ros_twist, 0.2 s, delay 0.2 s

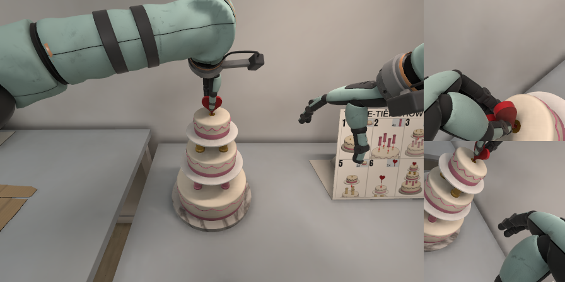R 476 -201 361, 0 0 -100, 94 35 0, 81, tips 13 -18 99, 18 98 99, 3 98 101. L 625 1 349, 3 -1 -100, -99 -11 -2, 3, tips 13 -29 104, 18 -44 106, 4 -46 105. Base. Head 0 25. Camera 211 -1 566, 78 0 -62, 0 -100 0

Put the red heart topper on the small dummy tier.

right_twist: {linear: {x: -0.002, y: 0.000, z: 0.001}, angular: {x: 0.00, y: 0.00, z: 0.00}}
right_gripper: {position: 0.081}
right_thumb: {thumb_x: 0.000, thumb_y: 0.000, thumb_z: 0.000}
right_index: {index_x: 0.000, index_y: 0.000, index_z: 0.000}
right_middle: {middle_x: 0.000, middle_y: 0.000, middle_z: 0.000}
left_twist: {linear: {x: 0.000, y: 0.000, z: 0.000}, angular: {x: 0.00, y: 0.00, z: 0.00}}
left_gripper: {position: 0.000}
left_thumb: {thumb_x: 0.000, thumb_y: 0.000, thumb_z: 0.000}
left_index: {index_x: 0.000, index_y: 0.000, index_z: 0.000}
left_middle: {middle_x: 0.000, middle_y: 0.000, middle_z: 0.000}
cmd_vel: {linear: {x: 0.000, y: 0.000}, angular: {z: 0.00}}
head: {pan: 0.00, tilt: 0.00}
